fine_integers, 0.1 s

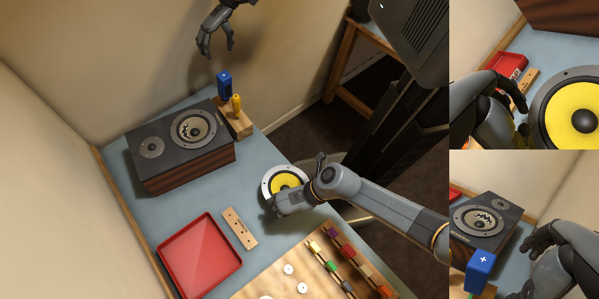R 494 -296 274, 2 25 -97, 96 26 9, 64, tips 17 6 123, 27 87 125, 6 87 125, -16 87 121. L 402 216 93, 1 1 -100, -100 3 -1, 4, tips 17 -32 108, 25 -61 110, 6 -44 74, -13 -40 66. Base. Camera 558 442 928, -2 -48 -87, -98 19 -9
49363,-29576,27352,-18043,-23874,-3243,6439,1697,640,12335,2725,8731,12481,560,8727,12471,-1618,8695,12087,40189,21578,9334,-21837,22440,3,428,1701,-3164,10788,2522,-6114,10956,560,-4369,7448,-1313,-4043,6620,0,0,0

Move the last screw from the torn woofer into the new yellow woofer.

49382,-29603,27338,-18042,-23870,-3243,6456,1705,671,12371,2739,8725,12437,560,8752,12471,-1608,8633,12084,41918,19637,11123,-21542,22725,2,470,1705,-3174,10788,2476,-6126,10952,560,-4372,7460,-1321,-4043,6632,-2,0,-3
